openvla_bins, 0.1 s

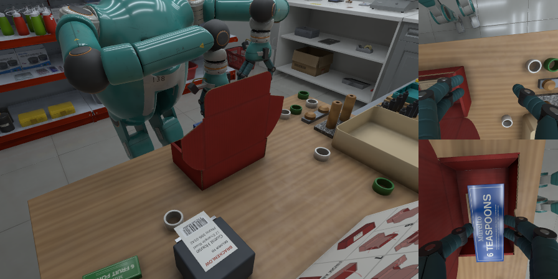R 21 -59 762, 3 82 57, -59 -45 67, 45, tips 0 -31 145, 12 31 147, -12 31 147. L 159 -185 887, 2 82 57, 89 -27 35, 79, tips 0 48 146, 12 -48 147, -12 -47 147. Base. Camera 1335, -2 -82 -58

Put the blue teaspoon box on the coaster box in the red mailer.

130 140 133 128 128 128 61 128 128 128 128 128 128 128 128 128 128 128 128 128 128 128 160 128 128 128 128 128 128 128 128 128 128 128 128
